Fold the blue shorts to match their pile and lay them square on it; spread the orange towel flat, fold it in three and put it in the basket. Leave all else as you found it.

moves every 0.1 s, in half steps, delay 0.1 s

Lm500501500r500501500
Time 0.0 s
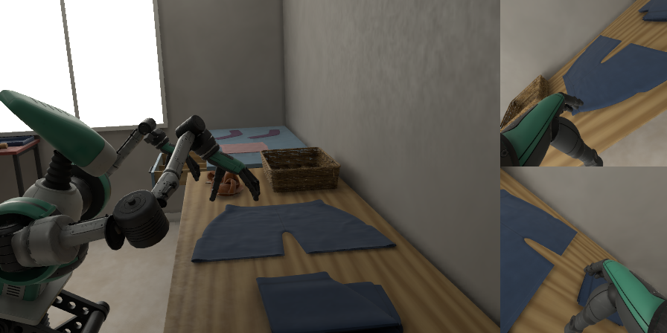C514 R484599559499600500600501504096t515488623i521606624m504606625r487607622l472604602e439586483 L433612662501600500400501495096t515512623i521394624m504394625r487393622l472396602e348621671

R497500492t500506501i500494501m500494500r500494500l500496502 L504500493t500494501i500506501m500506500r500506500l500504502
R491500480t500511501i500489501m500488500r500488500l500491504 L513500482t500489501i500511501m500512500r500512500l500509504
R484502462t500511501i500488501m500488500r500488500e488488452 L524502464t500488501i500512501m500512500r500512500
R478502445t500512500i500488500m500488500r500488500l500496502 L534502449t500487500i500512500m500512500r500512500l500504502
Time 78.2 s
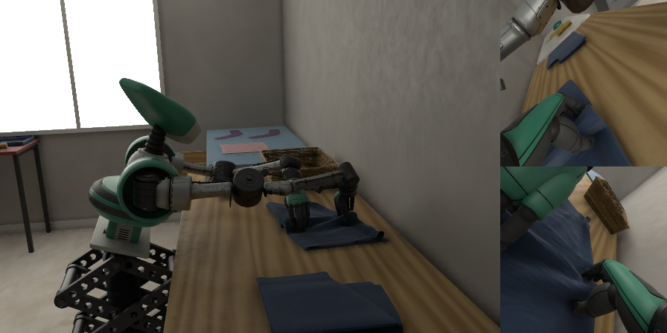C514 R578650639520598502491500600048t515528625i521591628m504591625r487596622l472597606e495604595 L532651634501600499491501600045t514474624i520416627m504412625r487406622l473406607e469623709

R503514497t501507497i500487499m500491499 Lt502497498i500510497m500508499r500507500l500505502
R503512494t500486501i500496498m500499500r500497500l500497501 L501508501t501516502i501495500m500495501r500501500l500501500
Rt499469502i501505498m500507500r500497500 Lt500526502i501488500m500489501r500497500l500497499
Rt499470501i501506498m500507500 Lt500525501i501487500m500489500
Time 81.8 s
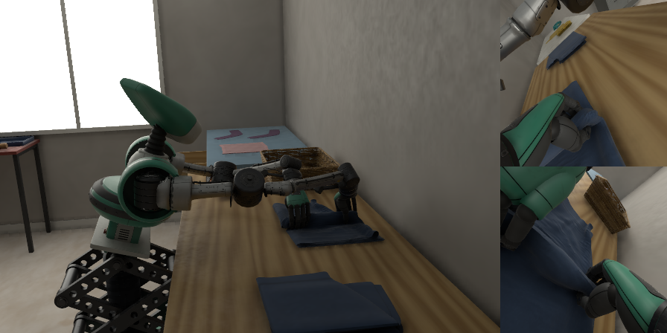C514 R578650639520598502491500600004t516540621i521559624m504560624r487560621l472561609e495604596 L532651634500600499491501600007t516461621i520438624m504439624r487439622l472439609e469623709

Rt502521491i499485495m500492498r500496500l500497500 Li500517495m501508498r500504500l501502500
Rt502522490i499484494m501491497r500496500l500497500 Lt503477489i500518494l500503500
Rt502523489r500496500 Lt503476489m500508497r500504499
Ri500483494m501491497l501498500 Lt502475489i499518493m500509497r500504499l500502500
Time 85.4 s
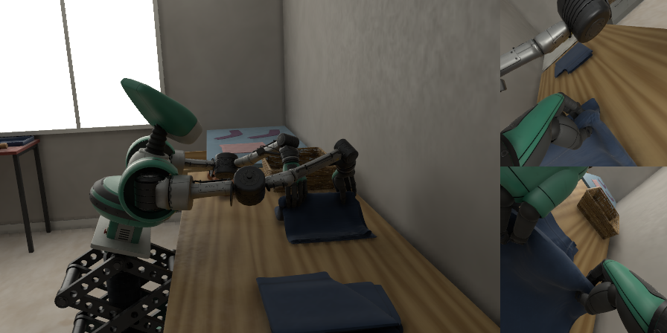C514 R576631637520598500492501600001t520540623i521558626m503555625r488550622l472551609e496601588 L529631633500600499491501600005t517462623i522441626m505443626r487446623l473447610e472614707

Rt497530485i492480491m501489495r500498499l500499500
Ri490482492 Lt501469485i494519492r502508496
R499498499i491481492
Ri495478491 Li493519492m500511495r501507497
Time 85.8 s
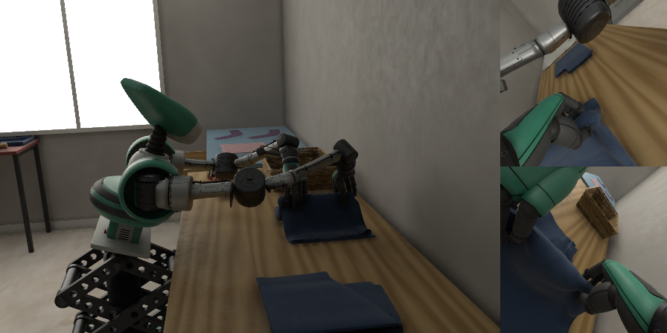C514 R576631637520598500492501600000t519541623i521558627m504553625r487548622l472550609e496601587 L529631633500600499491501600005t519463623i526442626m504443625r487447623l473447610e472614707

Ri498477490
Rt499530485r500499500 Lt501469485i496521491
Rm501490495 Ll500501500
hold
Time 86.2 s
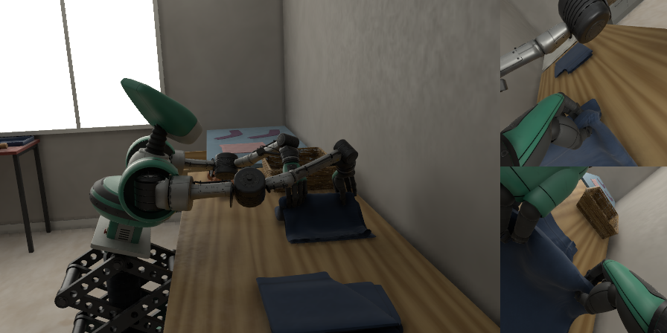C514 R576631637520598501492501600000t519540623i520558627m503553625r487548622l472550609e496601587 L529631633500600499491501600005t518462623i523442626m504444625r487448622l473447610e472614707

hold
R497490500i499476490 L496492499
R494482500500500497500l500499500 L492482500
R487470499 L486470497
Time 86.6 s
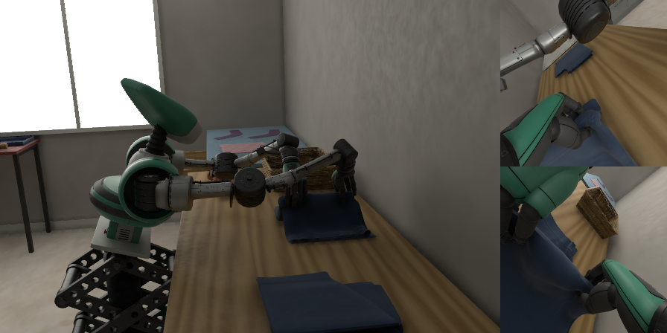C514 R576629637521598501492501600000t520540623i523558627m503553626r487548622l472549609e496602586 L529630633500600499491501600005t518463624i524442626m504444625r487448622l473448610e472613707

R483464497500500497500 L483462497
R479458496501500496500m501489495 L479456496503500500500
R477456495501500496500 L477456495e503474503
R476456493501500496500t499531484e497496466 L474454492
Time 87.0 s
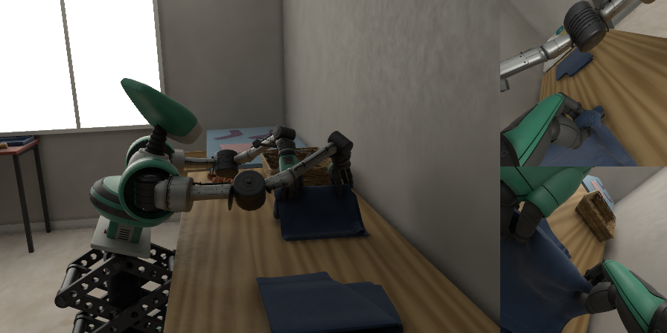C514 R572621636523597501492501600000t520540623i524557627m503553626r487548622l472549609e495603580 L525622632500600500491500600005t518463624i524442626m504444625r487448622l473448610e473610708

R474454492501500496500 L474454492
R474454492501500496500 L472454492
R473458490 L472458489
R473458490500500497500 L472458489
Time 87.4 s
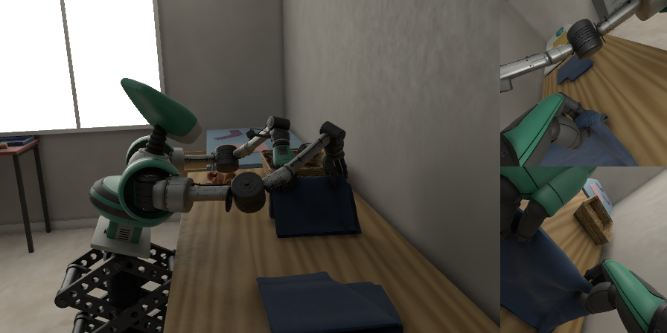C514 R567612634526597502492501600000t520540623i524557627m502553626r487548622l472549609e495602574 L520613630500600500491500600005t518463624i524442626m504444625r487448622l473448610e473606708

R473458487 L470458488500498500500
R472458486 L470458485
R469460483500498500500 L469460483
R472462483 L470464482
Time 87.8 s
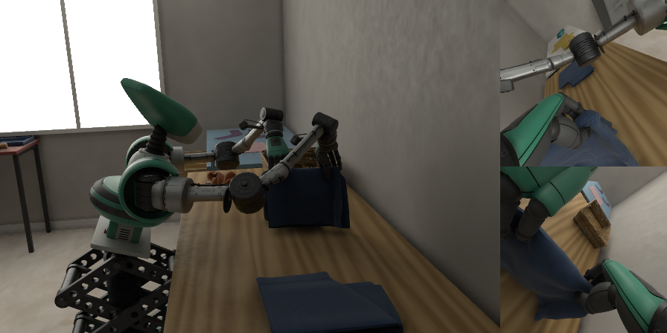C514 R562605632527596501492501600000t520540623i524557627m502553626r487548622l472549609e494601571 L515605628500600500491500600005t518463624i524442626m504444625r487448622l473448610e473603707

R474466483 L473468485
R479474487500500497500 L479474487
R484482490 L483482492
R491490494500500500500 L491490494
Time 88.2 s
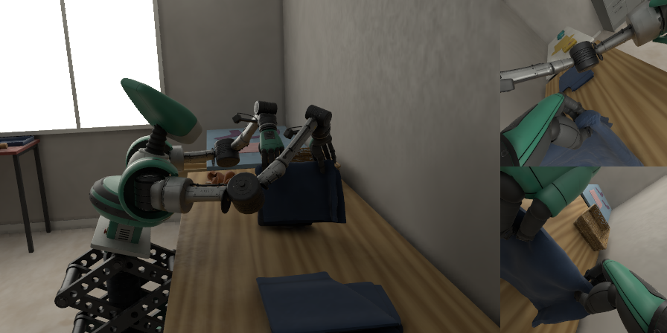C514 R556599629528596502491501600000t520540623i524557627m502553626r487548622l472549609e493600567 L510599624500600500491500600005t518463624i524442626m504444625r487448622l473448610e473599705

hold
L497498500
hold
hold
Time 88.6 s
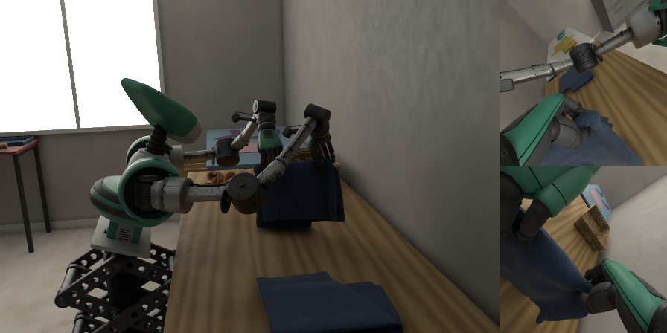C514 R556599629528596502491501600000t520540623i524557627m502553626r487548622l472549609e493600567 L510599624500600500491500600005t518463624i524442626m504444625r487448622l473448610e473599705

hold
hold
hold
hold
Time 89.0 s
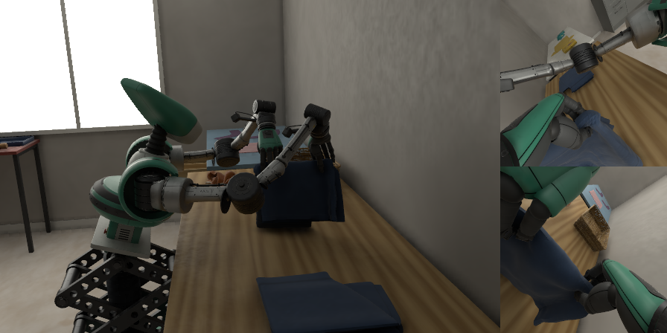C514 R556599629527596502491501600000t520540623i524557627m502553626r487548622l472549609e493600567 L510599624500600500491500600005t518463624i524442626m504444625r487448622l473448610e473599705

hold
hold
hold
hold
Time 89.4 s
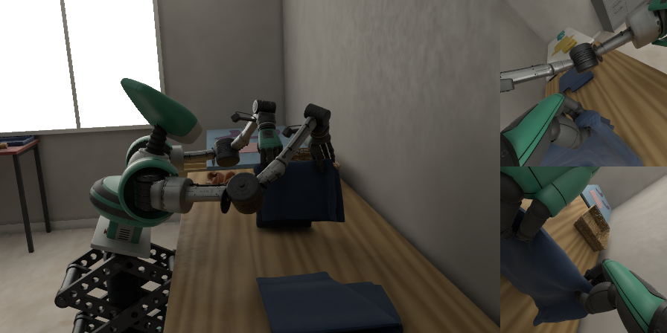C514 R556599629527596502491501600000t520540623i524557627m502553626r487548622l472549609e493600567 L510599624500600500491500600005t518463624i524442626m504444625r487448622l473448610e473599705

hold
hold
hold
hold
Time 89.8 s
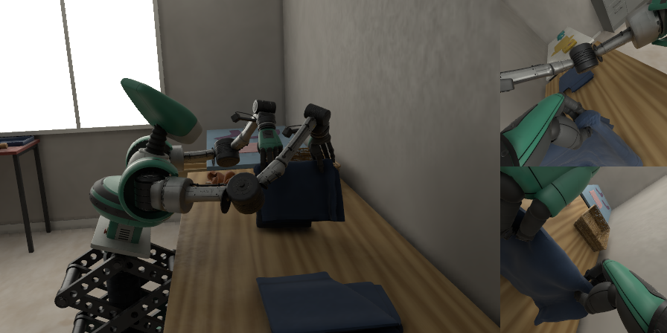C514 R556599629527596502491501600000t520540623i524557627m502553626r487548622l472549609e493600567 L510599624500600500491500600005t518463624i524442626m504444625r487448622l473448610e473599705

hold
hold
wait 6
L500498500
hold
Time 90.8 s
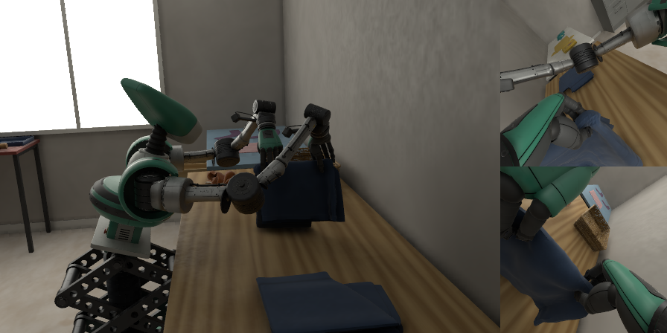C514 R556599629527596502491501600000t520540623i524557627m502553626r487548622l472549609e493600567 L510599624500600500491500600005t518463624i524442626m504444625r487448622l473448610e473599705

L500498500
R497498500 L500498500
hold
hold
hold
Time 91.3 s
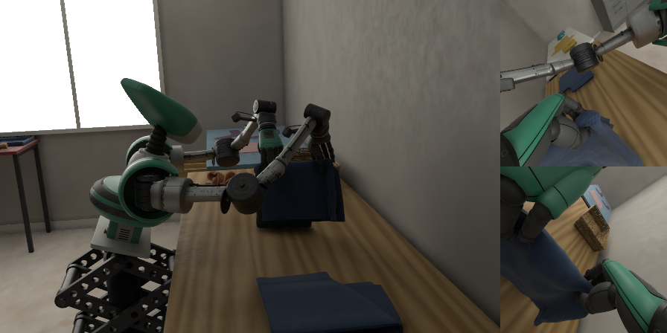C514 R556599629528596502491501600000t520540623i524557627m502553626r487548622l472549609e493600566 L510599624500600500491500600005t518463624i524442626m504444625r487448622l473448610e473599704

hold
R500498503 L500498503
R500498508 L499498507500498500500 B500498499
R497498517500498500500 L497498514 B500496497
R496498524 L497498520500498500500 B500493495
R497500531500498500500 L496498527500498500500 B500492493
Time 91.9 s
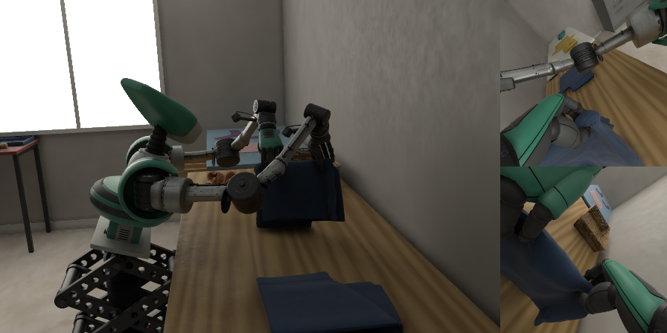C514 R556599629527596502491501600000t520540623i524557627m502553626r487548622l472549609e493599566 L510599624500600500490500600005t518463624i524442626m504444625r487448622l473448610e474600704

R497498540499496499500 L496498535500496500500 B499489492
R496498547 L496498541500496500500 B499488490
R493498552501496499500 L496498547501496501500 B499486489
R495498554501496499500 L495498548501496501500e490504541 B500485488
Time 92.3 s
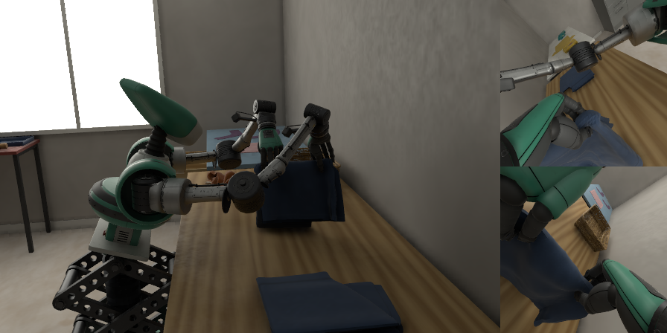C514 R556599629528596501491502600000t520540623i524557627m502553626r487548622l472549609e493599565 L510599624500600500490500600005t518463624i524442626m504444625r487448622l473448610e475601704

R496500561501494499500e506486534 L496500552500494500500 B500484488
R495498562500494500500 L496498552500494500500 B500484487
R493498564500494500500 L496498555500494500500 B499484487
R493496564 L493496555 B499483487
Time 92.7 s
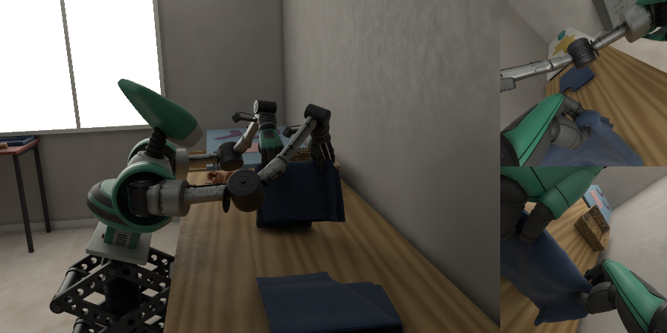C514 R556599629527596502490501600000t520540623i524557627m502553626r487548622l472549609e493596562 L510599624500600500490500599005t518463624i524442626m504444625r487448622l473448610e477603703

R493498561501496499500 L495498554501496501500 B499484488
R495498557501494499500 L496498550501494501500 B499485488
R498500554 L496500547 B499486489
R495498551499496499500 L495498545500496500500 B500487490
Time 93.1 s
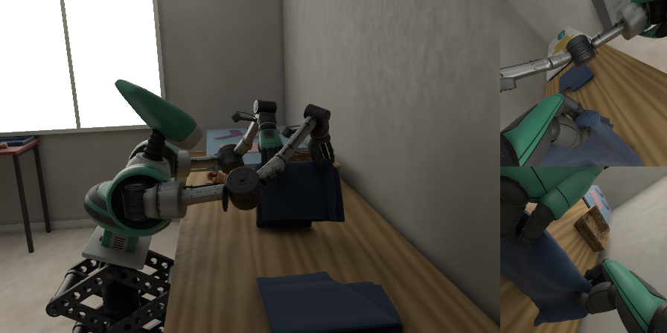C514 R556599629528596502491501600000t520540623i524557627m502553626r487548622l472549609e492594561 L510599624500600500490500599005t518463624i524442626m504444625r487448622l473448610e477606701

R495498542499496499500 L495496537500496500500 B500488491
R496498535 L497498531 B500490492
R497498528501498499500 L499498524 B499492494
R497496520 L497498517500498500500 B500495496
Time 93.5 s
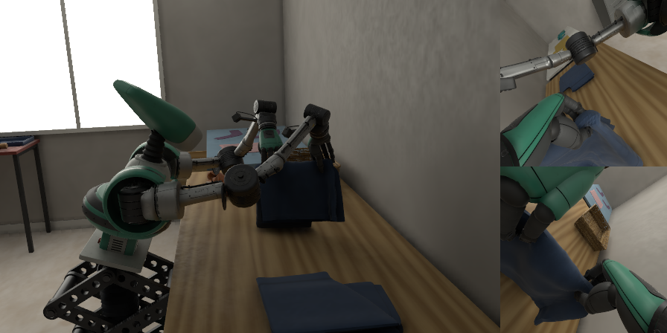C514 R556599628528596502491501600000t520540623i524557627m502553626r487548622l472549609e491592560 L510599624500600500490500600005t518463624i524442626m504444625r487448622l473448610e477607699

R499498513500498500500 L497498511
hold
R500500503
hold
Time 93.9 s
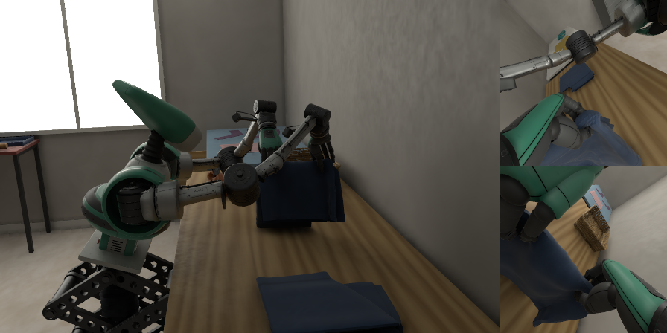C514 R556599629528596502490501600000t520540623i524557627m502553626r487548622l472549609e491592561 L510599625500600500490500599005t518463624i524442626m504444625r487448622l473448610e477607699

hold
hold
hold
hold
